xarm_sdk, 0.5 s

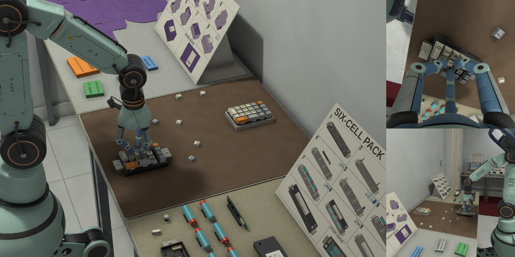R 269 -48 50, 0 -1 -100, 100 -2 0, 17, tips 0 -17 146, 14 8 146, -15 8 147. Base. Camera -119 -1418 1199, 30 74 -61, 93 -37 1
arm.set_servo_cartesian([269.5, -47.7, 50.1, 179.8, 0.7, 88.7])
arm.set_gripper_position(102)
arm.move_thumb(0.0, -16.7, 146.2)
arm.move_index(14.1, 7.7, 146.3)
arm.move_middle(-14.8, 8.1, 146.6)
base.move(0.0, 0.0, 0.0)

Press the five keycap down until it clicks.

arm.set_servo_cartesian([270.4, -47.6, 50.0, 179.9, 0.6, 88.7])
arm.set_gripper_position(11)
arm.move_thumb(0.0, -9.3, 146.2)
arm.move_index(7.8, 4.3, 146.7)
arm.move_middle(-6.8, 3.9, 146.7)
base.move(-0.1, 0.0, 0.0)
